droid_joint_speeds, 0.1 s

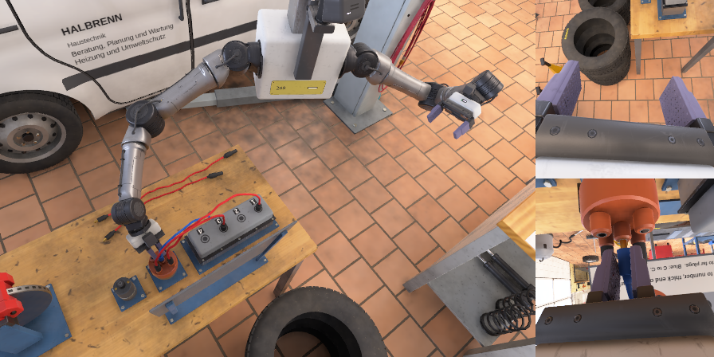R joints 55 60 -57 63 103 -55 -50, 627 -521 161, 50 38 -78, -61 79 0, 16. L joints 18 65 28 117 114 -91 140, 387 412 476, 45 -71 -55, -89 -36 -27, 94. Torso joints 358. Camera 1041 -337 1263, -52 16 -84, 12 99 11

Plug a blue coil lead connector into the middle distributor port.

[-0.05, -0.04, -0.08, -0.09, 0.09, 0.10, -0.12, 1.00, 0.00, 0.00, 0.01, 0.00, 0.00, -0.01, 0.00, 0.00, -0.001]
